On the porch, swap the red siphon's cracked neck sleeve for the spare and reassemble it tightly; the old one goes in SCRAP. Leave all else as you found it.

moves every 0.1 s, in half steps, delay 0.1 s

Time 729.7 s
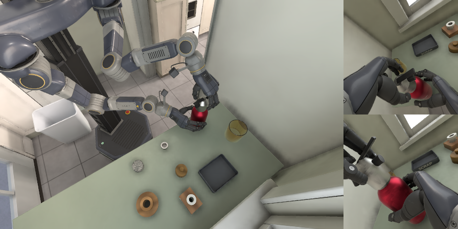C558 R534661348591528532533500406085t515497624i521598626m504597625r488597622l473582609e404666370 L535633348500600500426500567056t515489625i524418626m506419625r490460566l479461560e446609375

Rt500506500i500496500m500495500r500495500l500502500 Lt500496500i500505500m500505500
Rt500501500i500496500m500495500r500495500 Lt500496500i500505500m500505500
Ri500496500m500495500r500495500 Lt500496500i500506500m500505500
Ri500496500m500495500r500495500 Lt500496500i500506500m500505500
Ri500496500m500499500r500495500 Lt500501500i500506500m500499500
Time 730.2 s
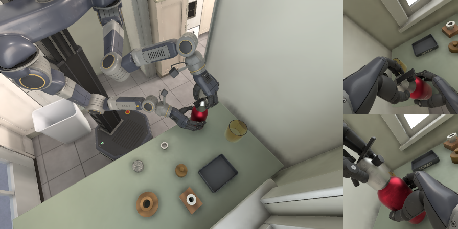C558 R534661348591528532533500406074t515501624i521591626m504589625r488589622l473583609e404666370 L535633348500600500426500567044t515485625i524426626m506426625r490460566l479461560e446609375

Ri500496500m500501500r500495500 Lt500498500i500502500m500501500
Ri500496500r500501500 Lt501480496i499508498m500509497r500500498l500500498
Ri500496500r500501500 Lt503462489i498516495m500517494r500500497
Rt500510501i500497500m500497500r500499500l500502500 Lt505452481i497522492m499521491r500500497l501500497
Rt501529499i500488500m500492500r500497500 Lt505454482r500500497
Rt502545493i499478498m500488498r500494500l500501500 Lt505454481i497524492m499523491r500500497l501499497
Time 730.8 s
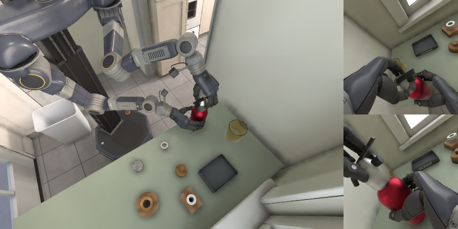C558 R534661348591528532533500406070t515502625i521587626m504588625r488587622l473585609e404666370 L534633348500600500426500567039t515482624i524429625m506428625r490460563l479461557e446609375

Rt503548490i499474497m500486498r500493500l500498500 L500496502500498498500t505454482r500500497
Rt503548489i499472496m500485497 L500496502500488498500i498525492r500500497l500500498
Rr501492500l500498500 L500498502500476500500r500500497l500500498
Rl500498500 L498498502500468500500
Rl500499500 L498498502500464500500t508454481r499499498l500499498
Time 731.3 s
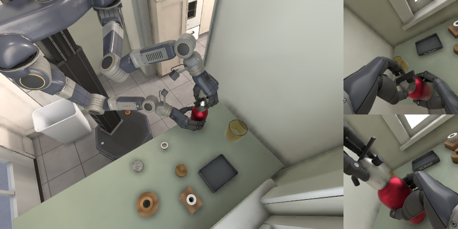C558 R535661349591528532533499406067t515505625i521587626m504588625r488587622l473583609e404666370 L535633348500600500419500558038t511482624i525430625m506427625r491460559l479460554e445610375

L500496502500460500500
Rl500501500 L500498502500460498500t515454482i495522493m499525490l500499498
L498498504500460498500t517454482r500499499
L498496504500460500500t518454481l500499499
L500496502500458500500e500498500
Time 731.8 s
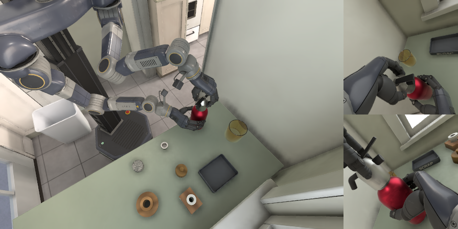C558 R534661349590528533534499406067t515505625i521587626m504588625r488587622l473583609e404666370 L534633348501600500403501526038t509482624i525430625m508427625r490459557l478459551e441613375

Rl500499500 L500498502500458500500t515453481i496523492r500499499
L498498502500460500500
L498498502500462500500t505453481i497525492m498522491r500499499
L498498500500466500500t501453480i497525491
L498498500500474500500
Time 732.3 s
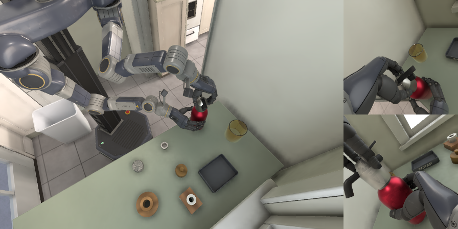C558 R534661348591528532533500406067t515505625i521587626m504588625r488587622l473583609e404666370 L535633348500600500401500489038t522482625i523429626m505430625r490458556l478458551e442613375

L498498502500484500500
Lt500454481m501520492
hold
Lt498454481
Lt498464489i499520494m501515494
Lt499487498i500507499m501506498
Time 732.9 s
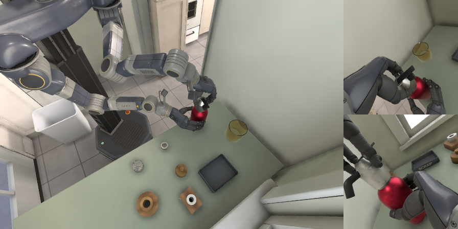C558 R534661348591528532533500406067t516505625i521587626m504588625r488587622l473583609e404666370 L535633348500600501402500479038t521482625i522428626m504430625r490457556l478458551e444613375

Lt501501500i500499500m500499500
Lt501502500i500498500m500498500
Lt500502500i499497500m499497500
Lt500503500i499496500m500497500
Lt497509499i500489500m501488500r500500503l500502504
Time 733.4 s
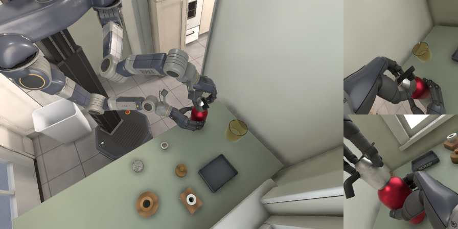C558 R534661348591528532533500406067t516505625i521587626m504588625r488587622l473583609e404666370 L535633348500600501402500479044t521485625i522425626m504427625r490457556l478458551e444612375

Lt496509500i502489500m502487500r500501504l500501503
Lt495506500m502491500r500502507l501502505
Lt497501500r500501504l500500503
L498496500500502498500t498499500r500500504l500500503
L495486495502508486500r500500502l500500502
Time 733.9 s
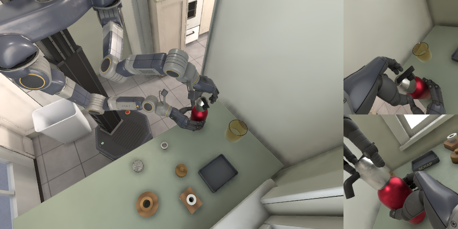C558 R534661348591528532533499406067t515505625i521587626m504588625r488587622l473583609e404666370 L535633348500600500402500479065t516494625i523414626m506414625r490459562l478460556e444612375

L491476493503514472500r500500502e462528501
L487472488504516466500r500500502l501500501
L488470486504516466500l501500501
L492472483504516466500r500501501
L496474479502516466500l500501501
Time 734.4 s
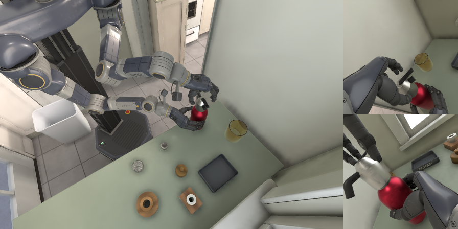C558 R534661348591528532533499406067t515505625i521587626m504588625r488587622l473583609e404666370 L534627346524597502403524491065t516493625i523413626m506414626r490459565l479460558e435620376

Rt501547489m501485498r500493500l500501500 L503480474500516466500
L511488471500516468500
L529494473498520480500
Rl500499500 L547498481499524494500e527492497
L561498499500528500500e535482494
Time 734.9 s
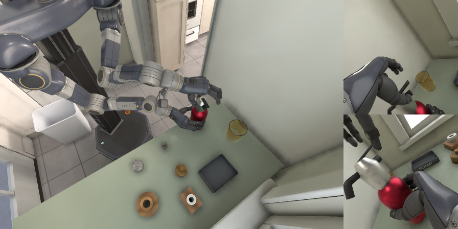C558 R534661348591528532533500406067t515505625i521587626m504588625r487587622l473584609e404666370 L538622338550587496414550507065t516493625i523413626m506414626r490460566l479461559e433630380

L564498522500528500500e541484497
L553498549498526500500t499498500
L532498566498526500500
L501498573500528500500t498498500
L472498569500528500500t497498500
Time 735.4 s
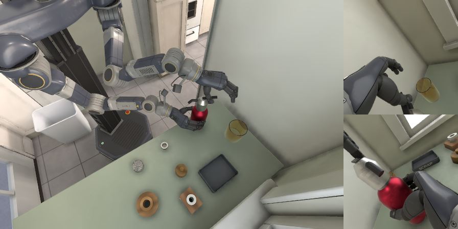C558 R535661349591528532533500406067t514505624i521587626m504588625r487587622l473583609e404665370 L552622344547587484418550528065t517493625i523413626m506414626r490460566l479461559e441628380

L446500550500528500500
L426500526500530500500e475526511
L422502495500528500500t497503499e469518506
L429502467502528502500t498505499e473514505
Rt504547489 L449502442502528502500t499506499e486502500
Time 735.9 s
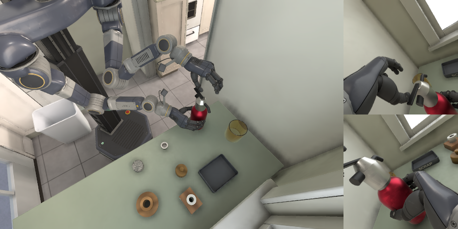C558 R534661349591528532533499406067t514505624i521586625m504588625r487587622l473583609e404666370 L537621354542586471429551548060t514488625i523413626m506414626r490460566l479461559e436635383

L471500426500528500500t501505500e501490494
L501498424500526500500
L528496433498522500500t503501501
L554496456498512500500t504499501
R498498504500500500500 L569498482t503497500
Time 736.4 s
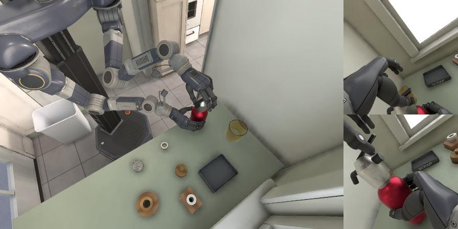C558 R534661348591528532533500406067t516505624i521587625m504588625r487587622l473583609e404666370 L533622335534587463443550565069t513497624i523413626m506414626r490460566l479461559e439632382

L569496514t502495500e556474501
R498498502t500547489l500501500 L560496541498500500500t500494500e554482506
L539498563t499495500e539496511
L515498574t497496500e521506511
Rl500499500 L483500573t496499500e499516508
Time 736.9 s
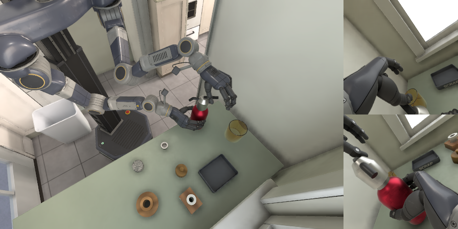C558 R535661349590528532534500406067t515505624i521587626m504588625r487587622l473584609e404665370 L549621340533587462444550566063t519492624i523413626m506414626r490460566l479461559e453627383

L456502563t496501500e481524506
L437502539t496503500e464526502
L426502513t497505500
L428502481t498507500
Rt504547489m500486498 L439502454
